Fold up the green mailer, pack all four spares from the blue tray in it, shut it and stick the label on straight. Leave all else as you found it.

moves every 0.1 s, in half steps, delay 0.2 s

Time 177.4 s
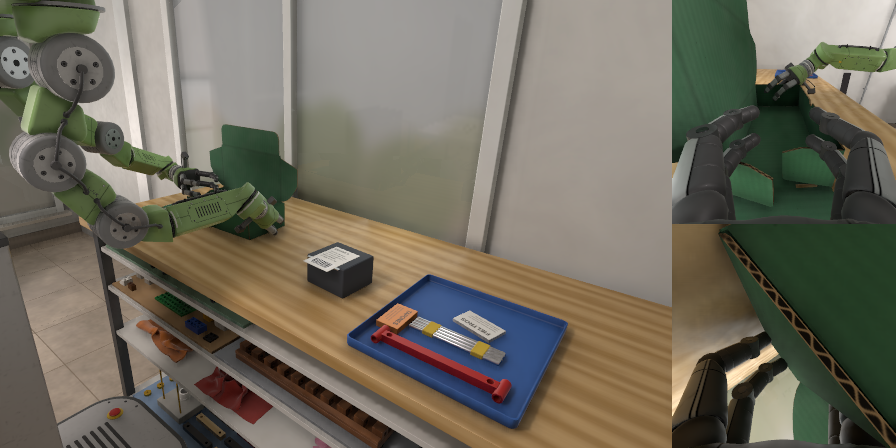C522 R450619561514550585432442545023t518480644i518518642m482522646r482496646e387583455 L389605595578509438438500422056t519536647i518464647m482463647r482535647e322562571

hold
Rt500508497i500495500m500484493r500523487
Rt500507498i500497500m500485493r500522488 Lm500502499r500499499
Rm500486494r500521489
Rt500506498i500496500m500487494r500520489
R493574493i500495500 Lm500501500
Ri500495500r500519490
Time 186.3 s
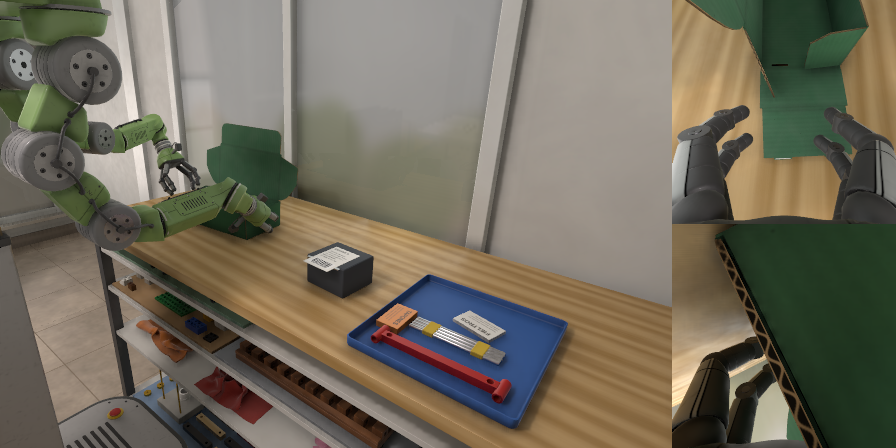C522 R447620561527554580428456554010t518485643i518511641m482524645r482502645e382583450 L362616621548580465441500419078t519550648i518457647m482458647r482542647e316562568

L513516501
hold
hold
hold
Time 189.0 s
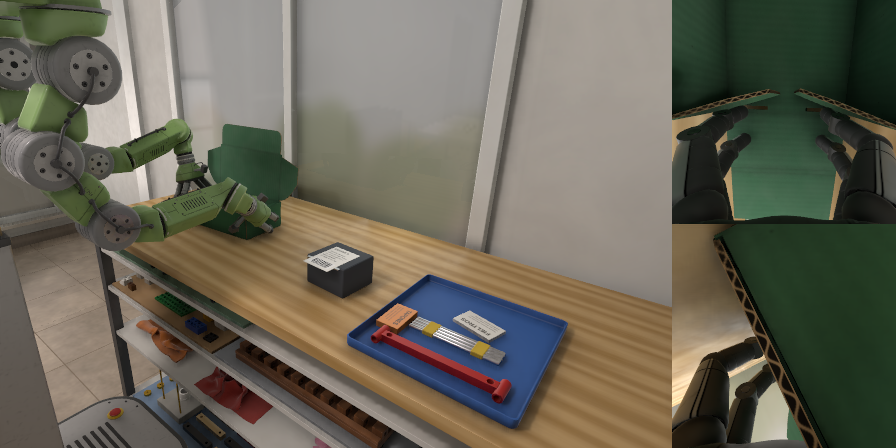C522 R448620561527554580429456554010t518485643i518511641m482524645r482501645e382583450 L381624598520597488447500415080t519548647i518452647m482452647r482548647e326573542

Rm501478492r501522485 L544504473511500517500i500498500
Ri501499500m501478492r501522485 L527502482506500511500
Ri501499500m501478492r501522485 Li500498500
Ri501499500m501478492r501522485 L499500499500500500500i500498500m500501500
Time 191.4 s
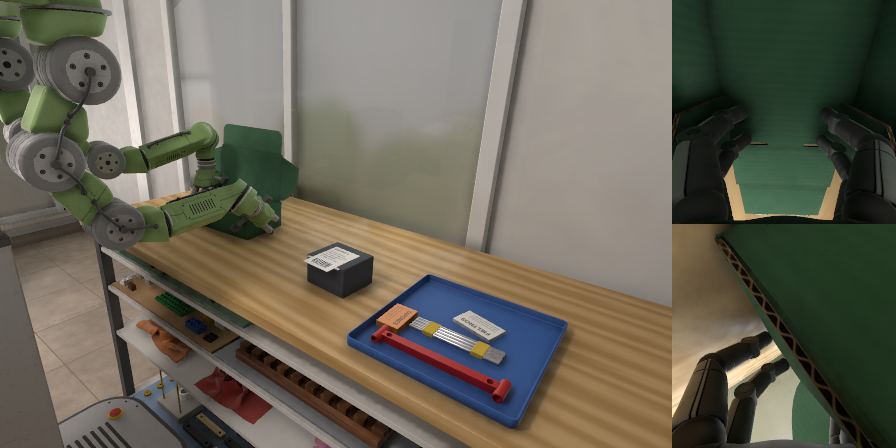C522 R447619560517553583431446549026t518480645i518522644m482524646r482499646e384583452 L392625592500600500446500416080t519547647i518452647m482452647r482548647e336571540

R490500493510486510500 Lt500501500
R492502494511486514500i500500501 L496514499
R493508496508490511500m500491497
R493514499r500516491
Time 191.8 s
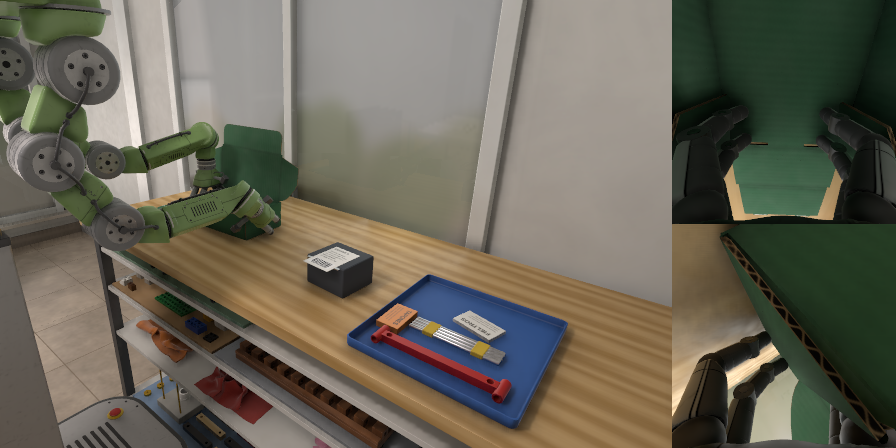C522 R447619560512551585431443544028t518479645i518523644m482523646r482497647e385584452 L392625592500600500446500416080t519548647i518452647m482452647r482548647e336571540

R492518497i500498499
R492524497i500496499 L496514499t500500499
R493528499m500490496
R490534499r500515492
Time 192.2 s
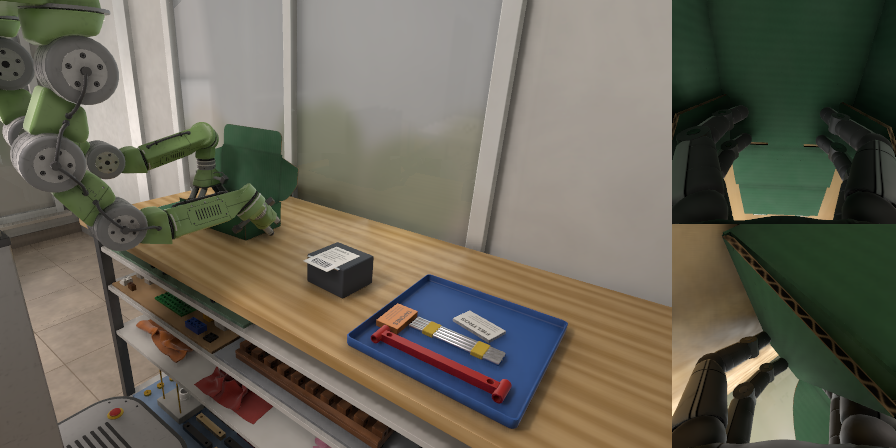C522 R447619559508550586433439541031t518478645i518526645m482524646r482497647e386584453 L392625592500600501446500416080t519548647i518452647m482452647r482548647e336571540

R490538499 Li500498499
R490542499r500514493
R490548499 Lt500501501i500499500
R490550499
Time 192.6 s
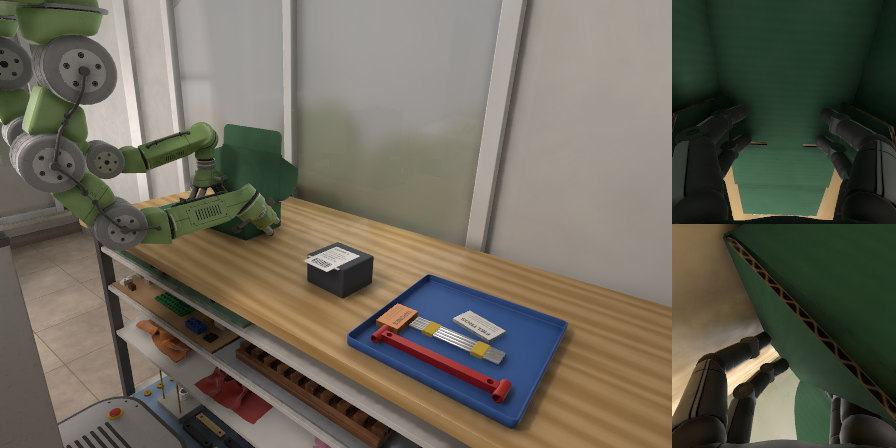C522 R447619559508550586433438542032t518480645i518527645m482526646r482498646e386584453 L392625591500600500446500416081t519548646i518451646m482452647r482547646e336571540

R490550499 Li500500501r500501501
Lt499500500i500501500
hold
Lr500502501
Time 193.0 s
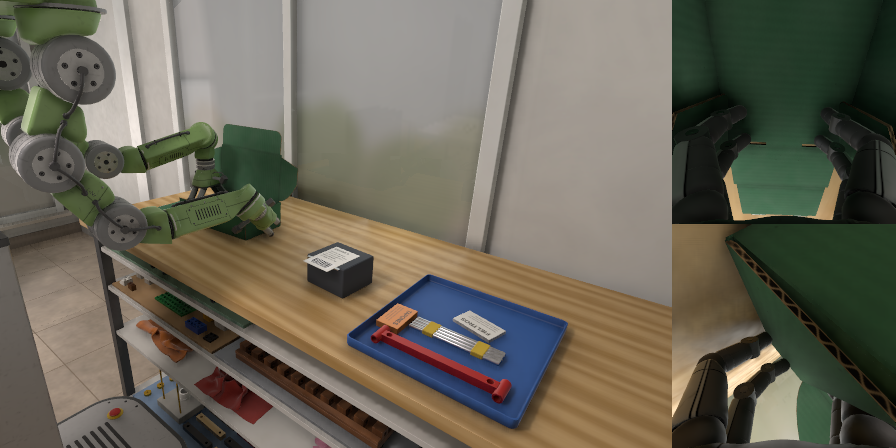C522 R447620559508551586434438543033t518480644i518529645m482527646r482499645e386584454 L391625591500600500446500416083t519549647i518450647m482452647r482546647e336571540

Li500501500
Lr500503501
R489550500 Lt501500500
R489552500
R487554501 Lr500504501
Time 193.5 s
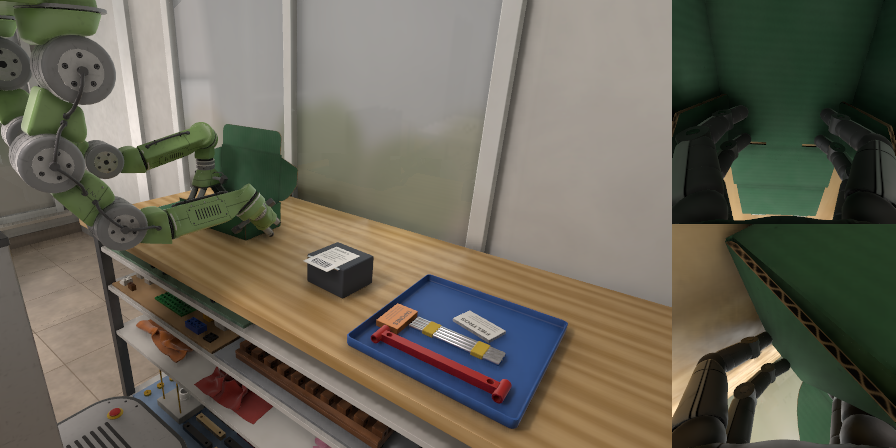C522 R447620559508551586434438543033t518480644i518529645m482527646r482500645e386584454 L391625591500600500447500415081t518548647i518452647m482452647r482546647e336571540

R487556501 Lt500499500
R487558501 Lr500505500
R487562501
R484564501
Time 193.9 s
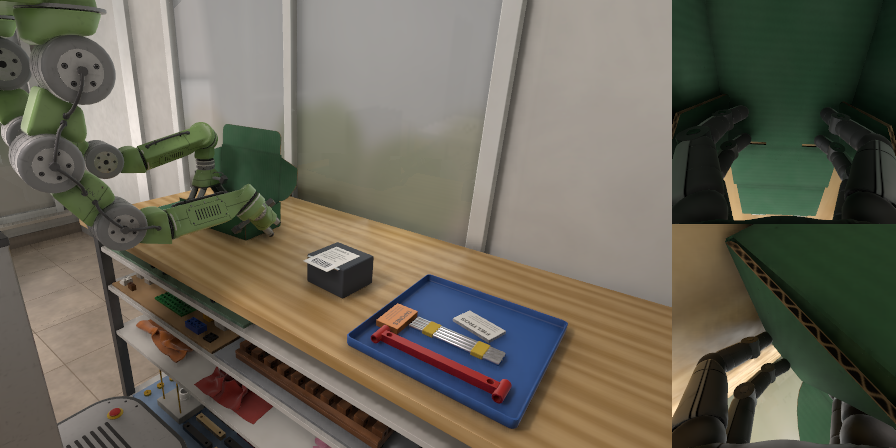C522 R447620559509551586434439543033t518480644i518530645m482527646r482500645e386584454 L391625591500600500447500415080t519548647i518452647m482452647r482546647e336571540

Lr500506501
hold
Lt500501500
Lr500507501
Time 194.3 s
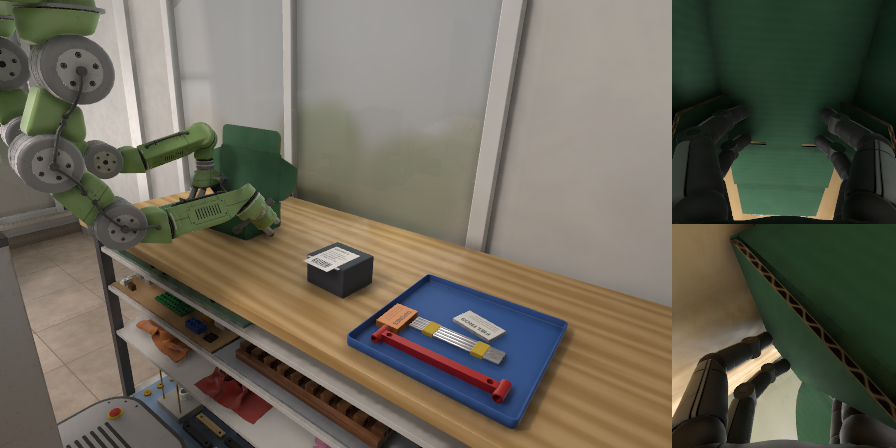C522 R447620559509552585432441543034t518481644i518531645m482527646r482500645e387584454 L391625591500600500447500415079t518547647i518452647m482452647r482547646e336571540

R484564501
hold
Lr500507500
Li500499500
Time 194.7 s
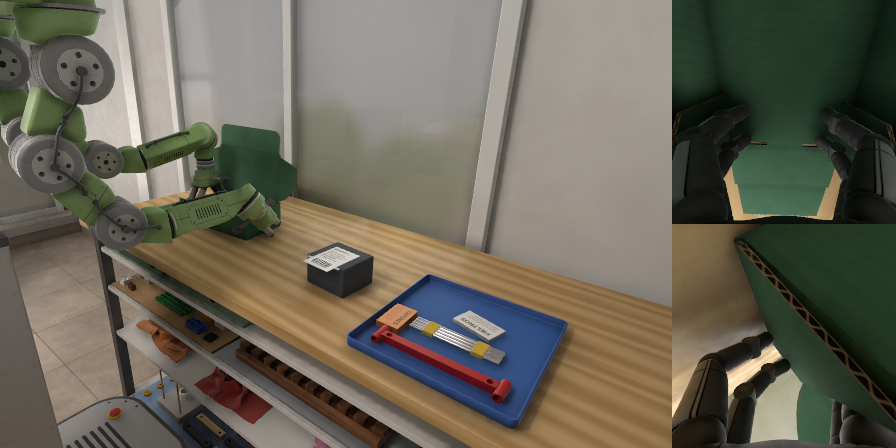C522 R447620559509552585432441543034t518481644i518531645m482527646r482500645e387584454 L391625591500600500447500415079t518548647i518453647m482452647r482548647e336571540

R484558501i500492500m500490498r500509496
R486542500i500497500m500497499r500503499
R487524499t500499500i500501500m500501500r500499500 Lt500500499
R490506499t500499500i500501500m500501500r500499500 Li500498500m500499500
R493486499507490496500t500498500i500501500m500501500r500498500 Li500496500
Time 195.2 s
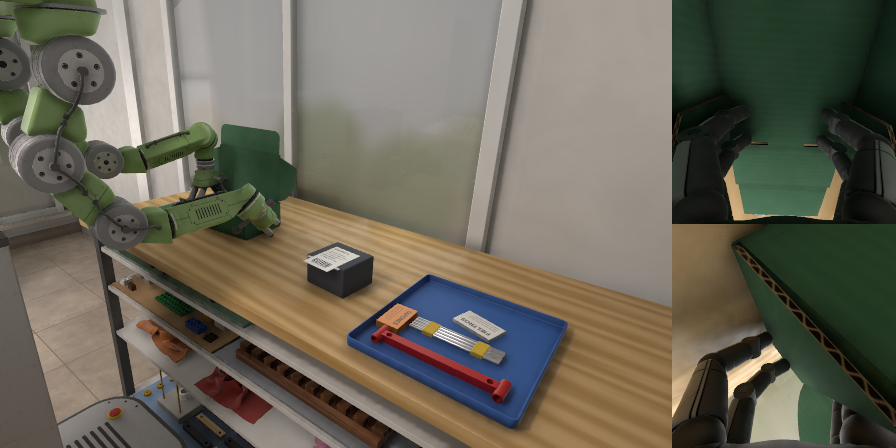C522 R447621559507552585435438544036t518480644i518532645m482528646r482499645e386584454 L392625592500600501447501416078t518548647i518454647m482453647r482549646e336571540

R497474500496488499500t500498500i500502500m500502500r500498499 Li500494499
R503466503484484501500t500498500i500503500m500503500r500498499 Lr500503501
R506466503475482503500i500501500m500501500 Lt500501501i500493499r500502501
R504466501470482501500t501500500i500499500m500499500 Li500492499
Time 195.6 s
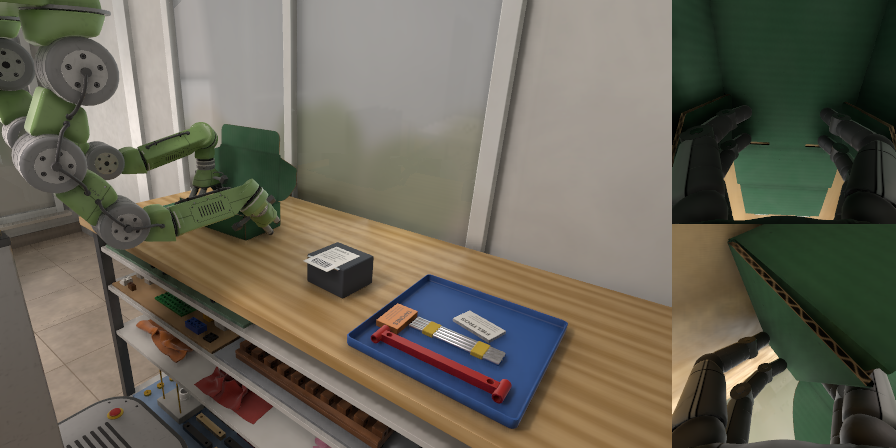C522 R446617559502555584432439542041t518477645i518534645m482530646r482496645e387583454 L392625592500600501446501416076t518548646i518456647m482452647r482550646e335572539

R501460499469484500500i500497500m500497500r500498500 Li500492499r500502501
R497456497467486499500t500498501i500497501r500491501 Li500492499
R494456494467486496500t500497501r500485501 Lt500499500i500491499r500502501
R493454496466486494500t500497501i500497501r500481501
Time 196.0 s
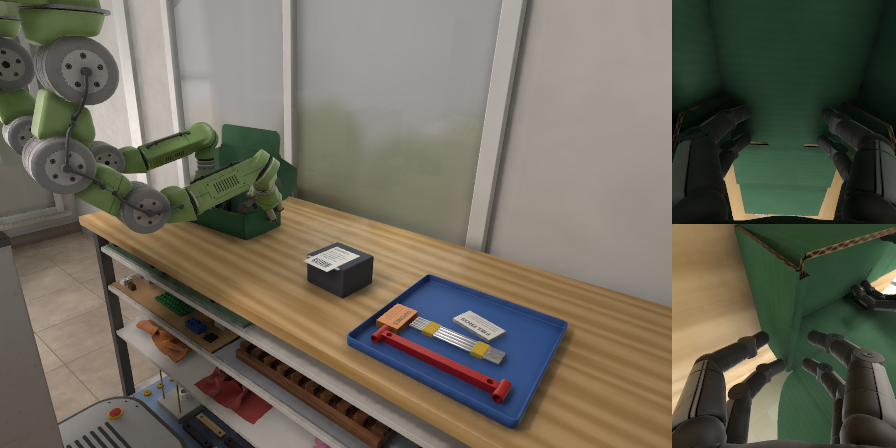C522 R446609558491573567427449546041t519476645i518533645m482528646r482492645e397576464 L392625592500600501446500416078t518549647i518455647m482452647r482549646e336571540

R493454501465488496500t500498501i500497501r500485501 Li500491499r500502501
R492458506463490494500t500498501i500496501 Li500491499m500501500r500502501
R480470514465492493500 Li500490499
R469484523465492493500r500498500 Lr500502501
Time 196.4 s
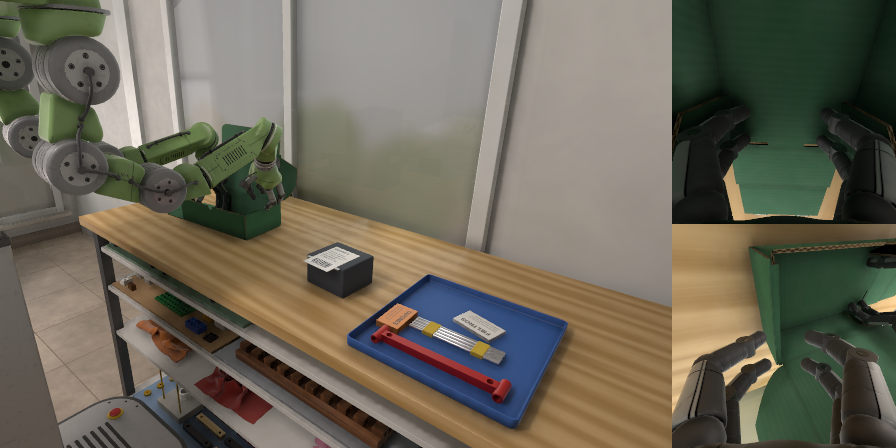C522 R445601557489586549422462549041t519473646i518530646m482528646r482475646e401569470 L392625592500600500446500416078t518548647i518454646m482451647r482549646e336571540

R459498530463494491500
R452508534465496490500 Li500490499r500502501
R446516534465496490500
R449526534467496490500 Li500489499
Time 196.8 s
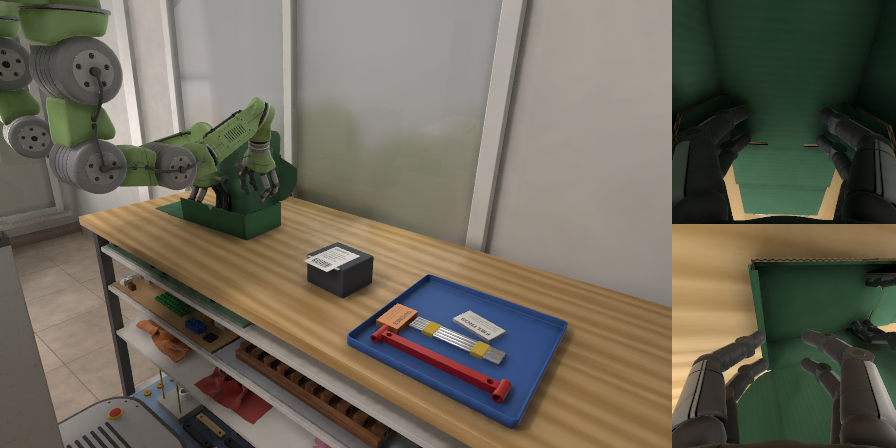C522 R439599561492597525418480553040t519472647i518528646m482528646r482472646e404560482 L392625592500600500446500416079t518548647i518453646m482451647r482548646e336571540

R460552528475496491500 Lm500502500
R473582518483498494500 Lt500500499r500502501
R486600508492500497500 Li500489499
R496598501
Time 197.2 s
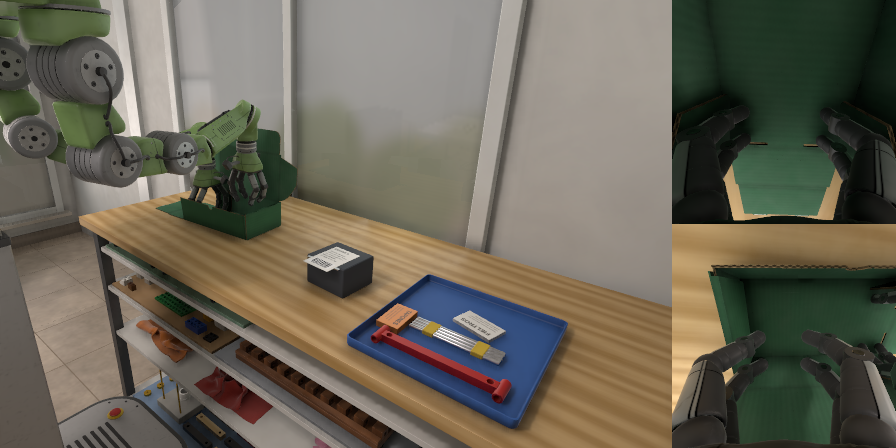C522 R430607567498600503416497553040t519472647i518528646m482528646r482472646e401555494 L392625592500600500446500416079t518548647i518453646m482452646r482548647e336571540

R499570499 L496510499499500496500t500501500i500489499
R500540497 L497506497i500488499r500502501
R500522500 L496502496497500494500i500489499
R499518499 L493500499499500493500
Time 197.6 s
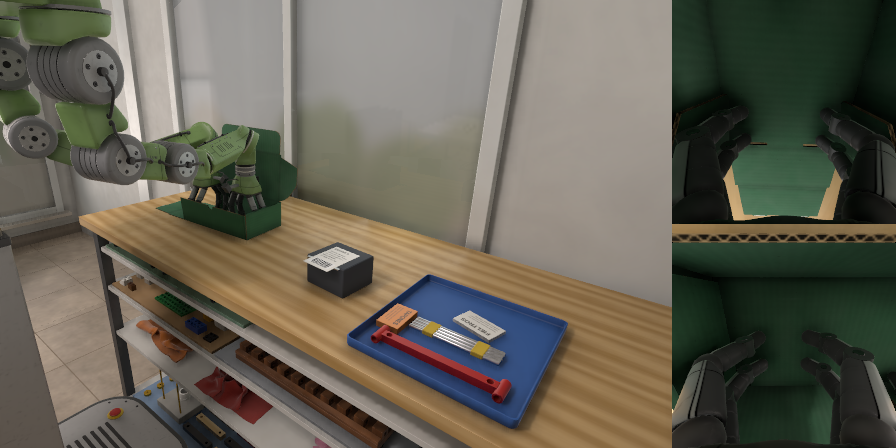C522 R428624568499600500416499554040t519472647i518528646m482528646r482472646e400561496 L392625592501600499446500416080t518548646i518452647m482452646r482548647e336571540

L477498511494500489500i500493499
L460500525492500483500m500500501r500504500
R500514497 L450498532489500477500t500499501m500501500r500501500
Rm500501500r500499501 L445498532486500475500t500495501i500508501m500507500r500493500
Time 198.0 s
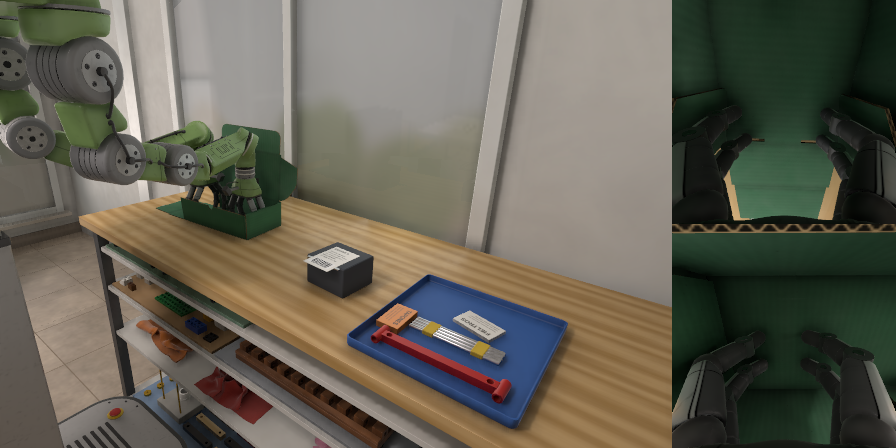C522 R428625568499600501416499554040t519473646i518528646m482528646r482473646e400562496 L388625594508600495446500416088t518548646i518444646m482453647r482549647e331572541

R501514493 L442496532484500476500t500490500i500517501m500514499r500486499
Rt499494501r500497501 L438494534486504477500t500487499i500522500m500518498r500482498
Rt499491501 L435494534487506479500t500494499i500514499m500509499r500490498
Rt500492501i500498501 L456488527487506476500t500504500i500499500m500492501r500507500
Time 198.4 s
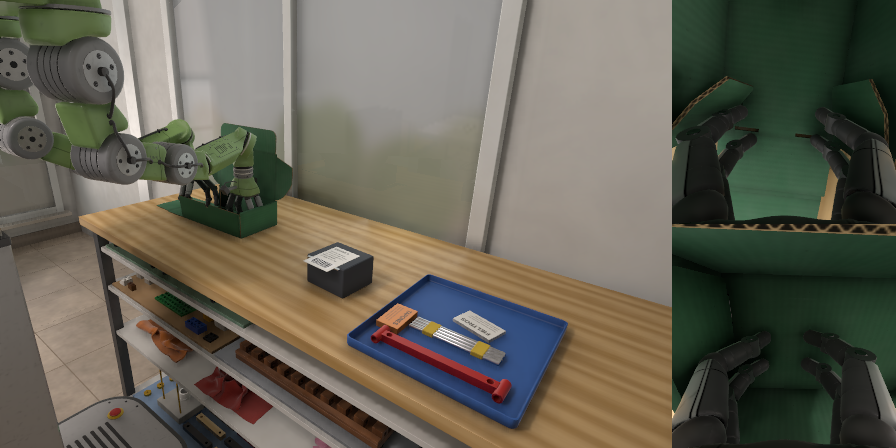C522 R428625569501600500416501555037t518476646i518529646m482528646r482472647e400562497 L379623599527595484449500414064t518538647i518458647m482465646r482536647e323573544

Rt500492501r500500501 L477492514492504486500t500512500i500488500m500483501r500516500
Ri500499501
Rt500492501r500501501 Lt500506500r500508500
Ri500500501r500502501
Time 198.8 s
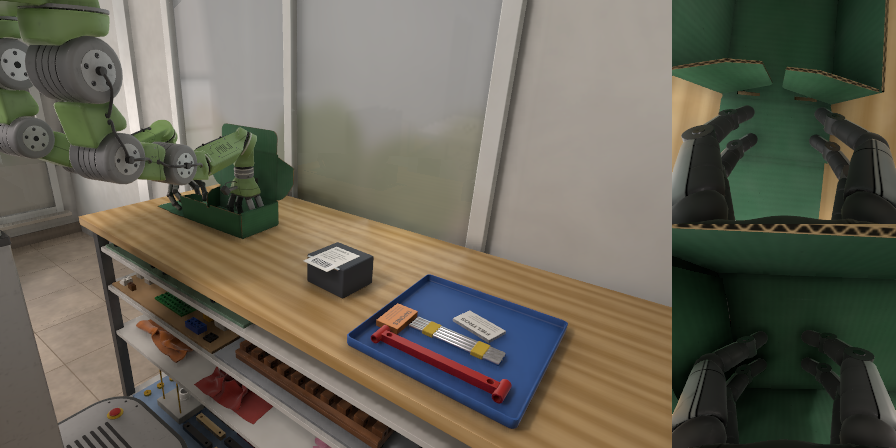C522 R428625569500600501416500554037t518474646i518527646m482528646r482470646e400562496 L373622603538590477447500415072t518544646i518456647m482457647r482543647e319572547

Rt500492501 L501498499500500500500
hold
Ri500502501
hold
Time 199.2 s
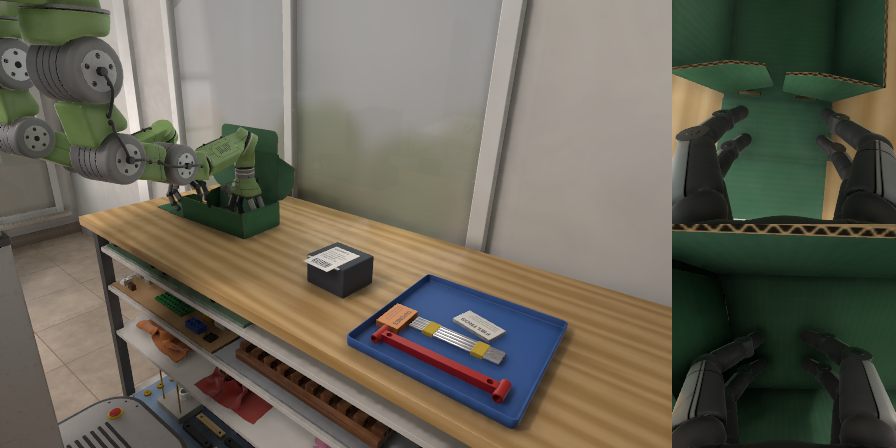C522 R428625569500600501416500554040t518470647i518526646m482528646r482472647e400562496 L373622603538590477447500415080t518548646i518452647m482452646r482548647e320572547

Rt500497500i500503501
Rt500498500i500504501
L506486503501502501500
Rt500501500i500499500m500497500r500504500 L514456511503506506500
Rt500506499i500493498m500492498r500509498 L523430511504508507500
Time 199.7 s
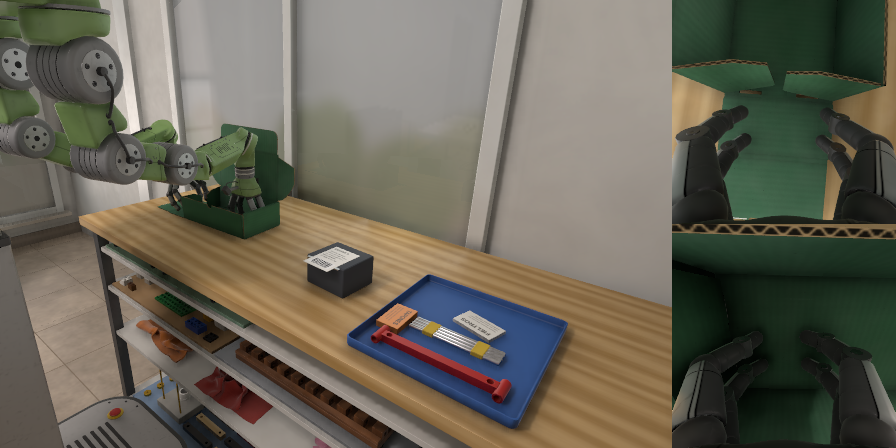C522 R428625569500600501416500554041t518469647i518526646m482528646r482472647e400562496 L373622603538590477447500415080t518548646i518452647m482452646r482548647e320572547

Rt500508499i500491498m500490498r500511498 L528420500507508510500
Ri500493498r500508498 L537430483507504513500
Rt500501500i500507501m500506501r500493501 L551450466508502514500e533480490
Ri500509502m500509502 L561472456508500514500e535492482
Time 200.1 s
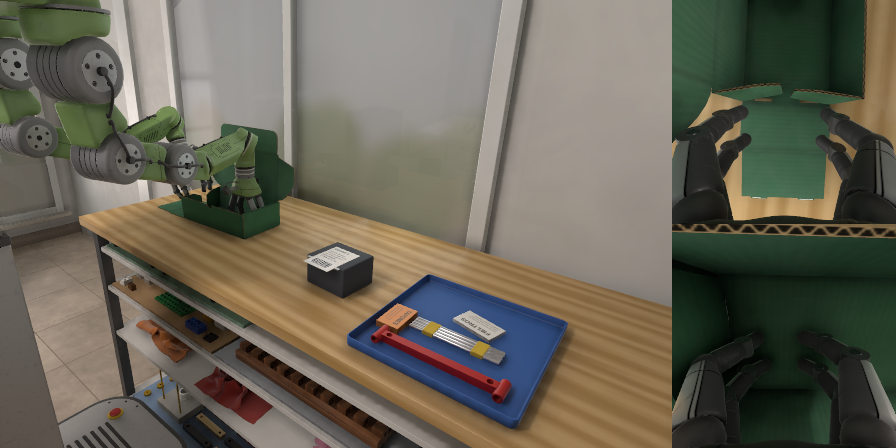C522 R429625568501600500416501554034t518471646i518521645m482522645r482479645e400562496 L377610605532592478443501418080t518548646i518452647m482452646r482548647e323565550

Rt500499501i500508502m500508502 L568490452508500514500e538496479
Ri500506502 L561506459508500511500e534502483
Rm500505501r500496501 L534524475
Ri500506501m500505501 L513532490
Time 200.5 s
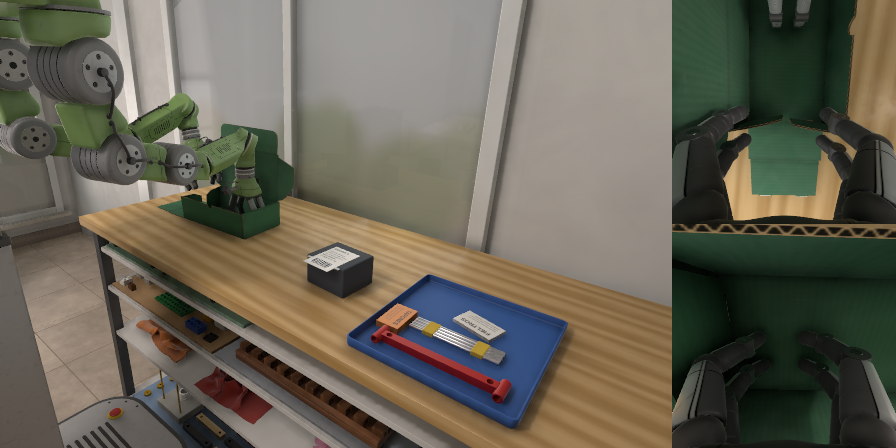C522 R429625568501600500416500554036t518472646i518524645m482525646r482474646e400562496 L389603597522596484442500418080t518548646i518452647m482452646r482548647e331562547

Ri500506501m500505501 L504536496
Ri500506501 L497530500
Ri500506501r500497501 L480516511499500499500
Rt500499500 L466502523497500497500
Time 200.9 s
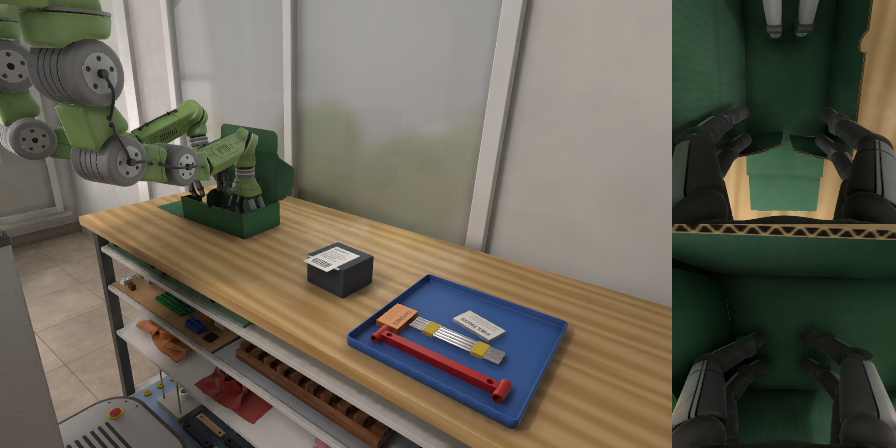C522 R429625568500600500416500554038t518473647i518526646m482527646r482473646e400563496 L393609594520597486442500418080t518548646i518452647m482452646r482548647e333565545

L462500527497500494500
L466486523497500494500
Ri500504501 L477460514494500492500
Rt501498501i500504502 L477450517492500489500
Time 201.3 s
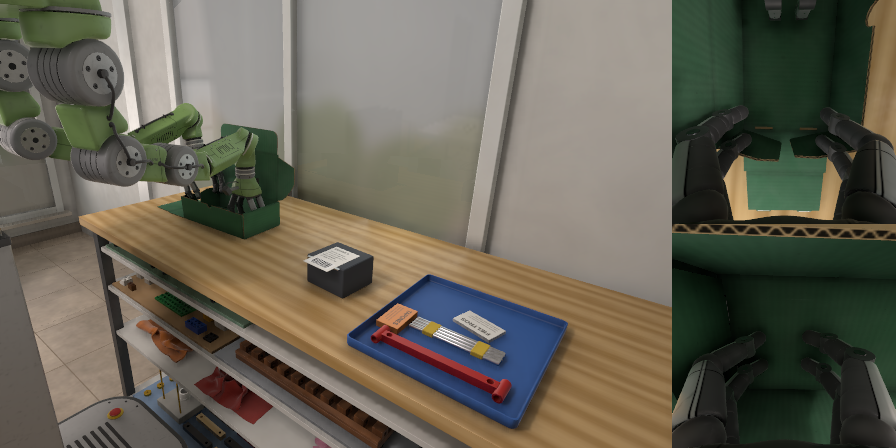C522 R429625568500600501416500554040t518472646i518528646m482528646r482472646e400563496 L387611598523596484442500418080t518548646i518452647m482452646r482548647e329566547

L460466528490500487500
L445484538489500486500
Rm500502501r500497501 L436494544490500484500
L436500544490500484500
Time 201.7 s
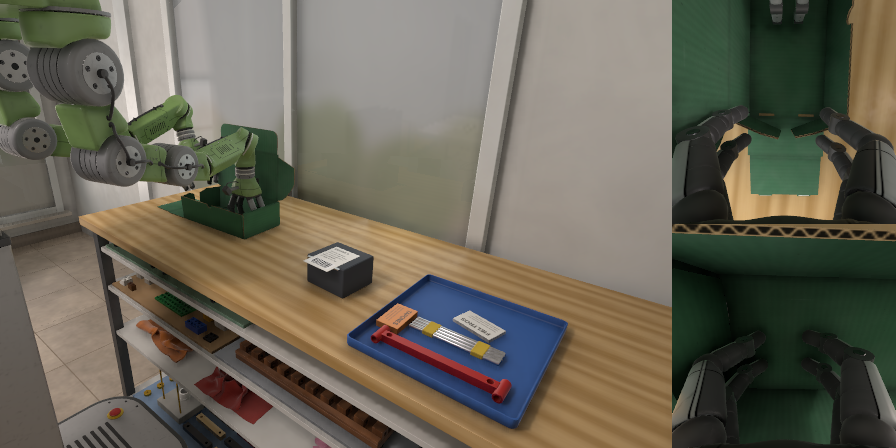C522 R429625568500600501416499554040t519472647i518528647m482529647r482472646e400563496 L382603602529593479442500418080t518548646i518452647m482452646r482548647e326562550

Rt500499500m500501501 L438508542490500487500
Rr500498501 L449510534493500490500
L475508517
Rm500501500
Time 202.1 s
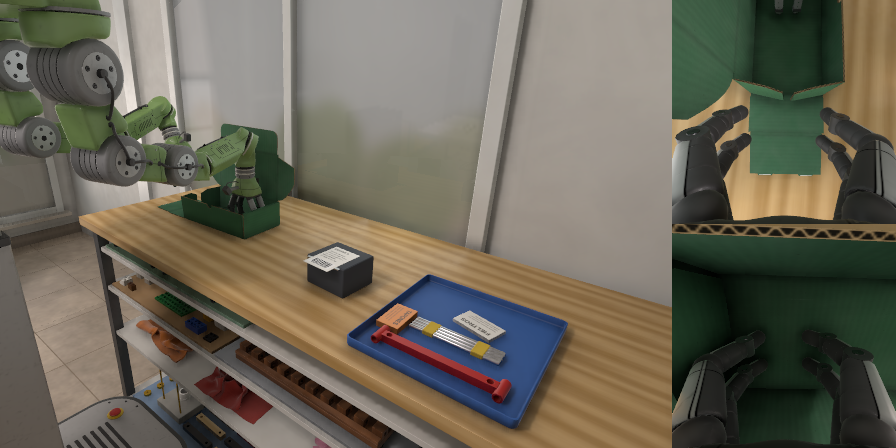C522 R429625568500600501416499554040t519472647i518528647m482529647r482472647e400563496 L367603612540587471442500419080t518548646i518452647m482452646r482548647e318559558

hold
Rm500500501
Rm500499500
Rt499499500
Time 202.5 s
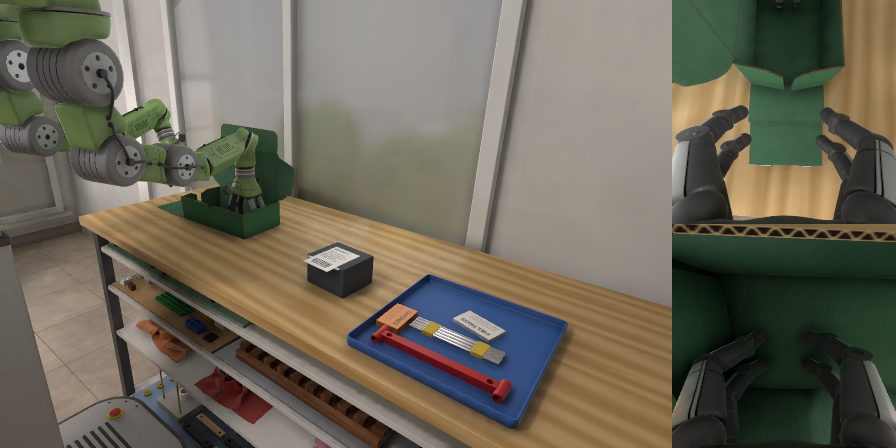C522 R429625568500600501416499554040t519472647i518528647m482529647r482472647e400563496 L365604614541586471442500419080t518548646i518452647m482452646r482548647e318559558

Rt499500500i500505501 L501500499
Rr500499501
L503500500
hold
Rm500498500
L500498500500502500500t500497500i500502500m500503500r500498500
R500516494m500498499 L496502504506512497500t500491500i500508500m500508500r500492500
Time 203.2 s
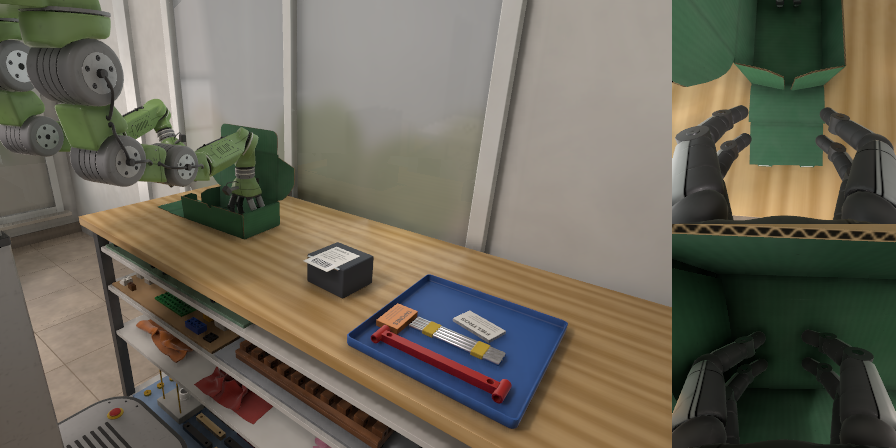C522 R429625568500600501416499554040t518472647i518528647m482529647r482472647e400563496 L365604614541586471442500419080t518548646i518452647m482452646r482548647e318559559

L490506510513524493500t500488500i500512500m500512500r500488500
R501516496r500499501 L486506514516530490500t500489500i500512500m500512500r500488500
Rt500499500i500505501 L484506516516530490500t500489500i500512500m500512500r500488500
R501516499 L486508514516530490500t500489500i500512500m500512500r500488500
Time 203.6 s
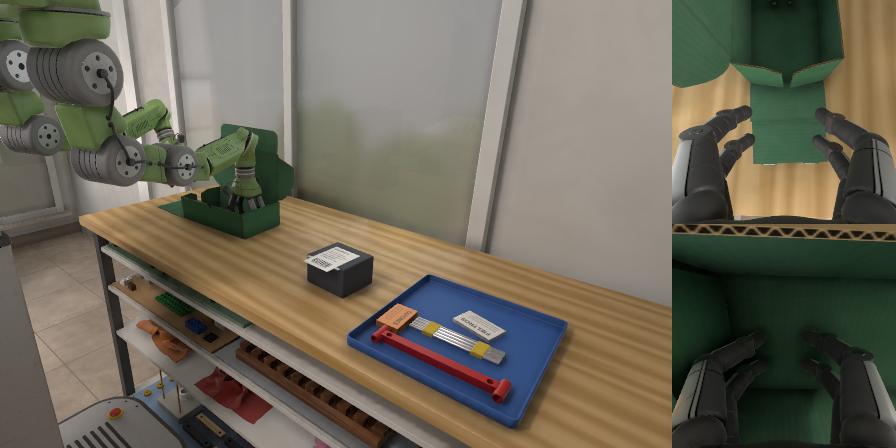C522 R429625568500600501416499554040t518472647i518528647m482528646r482472647e400563496 L364605615541587471433507426061t518538647i518460647m482461646r482539647e318560560

Rt501499500m500501500 L486508514516532490500t500494499i500509499m500508499r500491499
L487506516516532490500t500499500i500501500m500501500r500499500
R503516500 L487508516514532492500t500499500i500501500m500501500r500499500
L487508516514532492500t500490497i500514496m500514496r500485496
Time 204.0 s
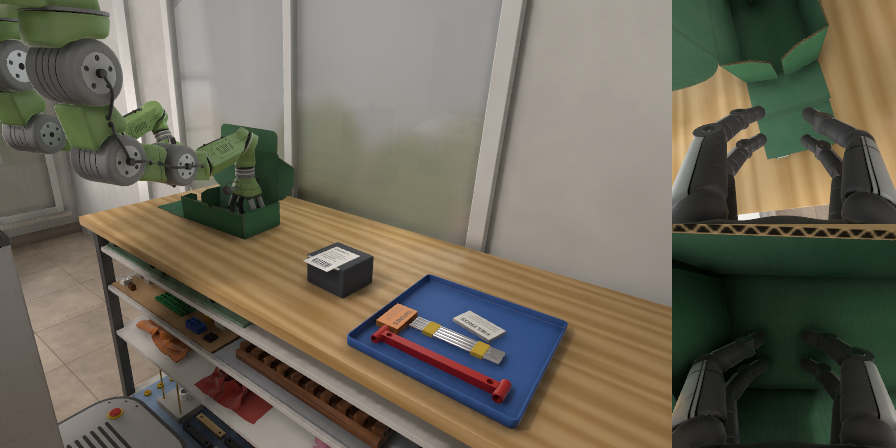C522 R429625569500600501416499554041t518472647i518528646m482528646r482472647e400563497 L360606619541587471419520445038t518527646i518473646m482473646r482527646e317561563

R503516497r500499501 L487508513516530490500t500499500i500501500m500501500r500498500
R503516497i500503501 L489506511516530490500t500496500i500506499m500506499r500494499
Rt499500500 L493506507516532490500t500504502i500495502m500495502r500506502
R504514499 L496506504517532492500
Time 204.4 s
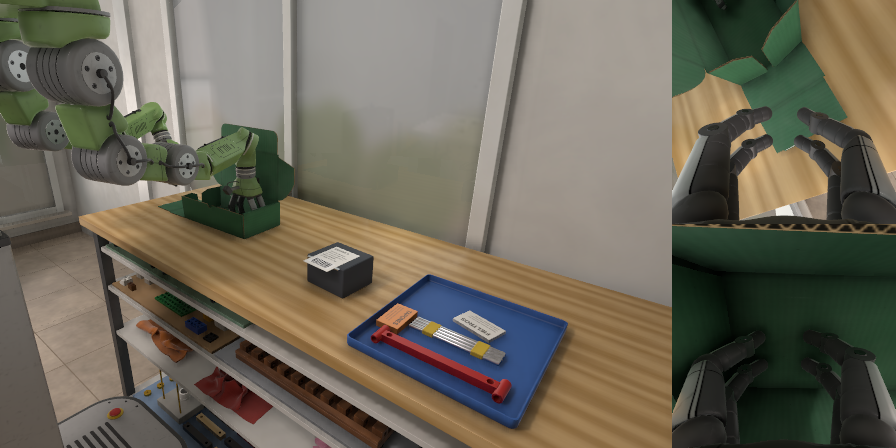C522 R429625569500600501416499554042t519472646i518529646m482528646r482472646e401562497 L357608622541587471411531467029t518523645i518478645m482478645r482521645e316562566

Ri500502501 L497508503517530492500
R503516497 L497508503516530493500
R501514496 L497506503514532492500
R503514497 L497506503514532492500
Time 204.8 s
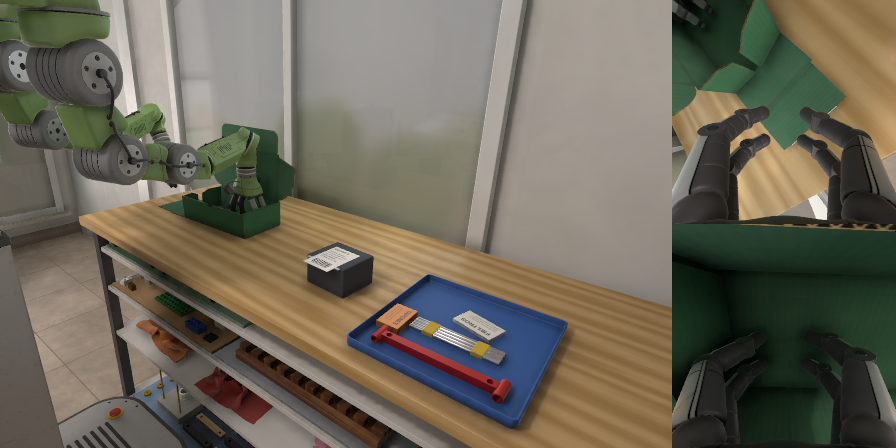C522 R429625570500600501416499554042t518472646i518530646m482528646r482472646e401562497 L356610623540587472408540492034t518525647i518475646m482475646r482525647e315563566

Ri500501501 L496508501516532490500
R504514499t500499501 L496508501517532492500
Ri500500502 L499508501516530493500
R503516500 L499506501516530493500
